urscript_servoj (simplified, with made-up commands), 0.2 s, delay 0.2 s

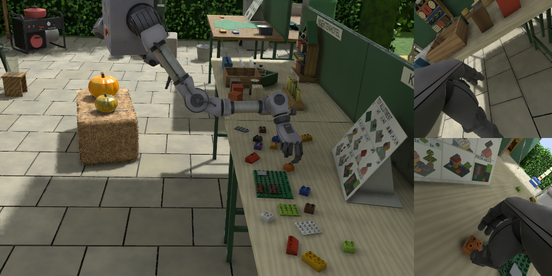R joints 26 21 63 -16 -79 74, 535 -557 52, 0 0 -100, 18 -98 0, 38, tips 15 20 124, 23 74 125, 5 73 125, -11 41 66, -27 37 60. L joints -39 59 111 24 -30 37, 344 484 25, 0 0 -100, -100 0 0, 96, tips 15 12 123, 26 -105 124, 5 -106 125, -16 -106 122, -40 -102 103. Torso joints 490. Base. Camera -286 -1948 819, 30 87 -40, 95 -31 4
right: servoj([0.4498, 0.3676, 1.1053, -0.2868, -1.3788, 1.2896])
right: rq_move(153)
right: set_thumb([0.015, 0.020, 0.124])
right: set_index([0.023, 0.074, 0.125])
right: set_middle([0.005, 0.073, 0.125])
right: set_ring([-0.011, 0.041, 0.066])
right: set_little([-0.027, 0.037, 0.060])
left: servoj([-0.6852, 1.0267, 1.9302, 0.4183, -0.5231, 0.6464])
left: rq_move(0)
left: set_thumb([0.015, 0.012, 0.123])
left: set_index([0.026, -0.105, 0.124])
left: set_middle([0.005, -0.106, 0.125])
left: set_ring([-0.016, -0.106, 0.122])
left: set_little([-0.040, -0.102, 0.103])
set_torso([0.490])
set_base([0.000, 0.000, 0.0000])

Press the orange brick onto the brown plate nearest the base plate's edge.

right: servoj([0.4495, 0.3634, 1.0768, -0.2955, -1.3619, 1.3152])
right: rq_move(155)
